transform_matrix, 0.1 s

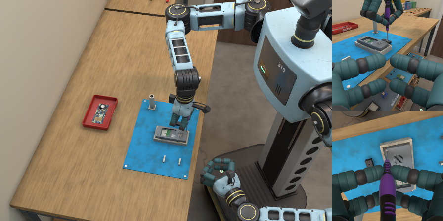R 410 -41 76, 2 -1 -100, 66 75 1, 3, tips 18 -10 107, 19 9 107, -19 5 109, -19 -4 109. L 375 142 76, 11 -99 -12, -99 -11 0, 3, tips 19 10 109, 19 -10 109, -19 -10 109, -19 10 109. Base. Camera 707 680 1135, -19 -59 -79, -95 31 0
right matrix: -0.754 0.657 0.022 0.410 0.657 0.754 -0.008 -0.041 -0.022 0.008 -1.000 0.076; gripper: 0.003; thumb: 0.018 -0.010 0.107; index: 0.019 0.009 0.107; middle: -0.019 0.005 0.109; ring: -0.019 -0.004 0.109
left matrix: 0.012 -0.993 0.114 0.375 -0.115 -0.114 -0.987 0.142 0.993 -0.002 -0.116 0.076; gripper: 0.003; thumb: 0.019 0.010 0.109; index: 0.019 -0.010 0.109; middle: -0.019 -0.010 0.109; ring: -0.019 0.010 0.109
base: 0.000 0.000 0.000

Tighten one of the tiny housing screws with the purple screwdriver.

right matrix: -0.587 0.809 0.026 0.407 0.809 0.587 -0.018 -0.044 -0.030 0.011 -0.999 0.075; gripper: 0.000; thumb: 0.018 0.000 0.100; index: 0.028 -0.006 0.094; middle: -0.019 -0.013 0.092; ring: -0.019 0.014 0.092
left matrix: 0.012 -0.993 0.114 0.375 -0.115 -0.114 -0.987 0.142 0.993 -0.001 -0.116 0.076
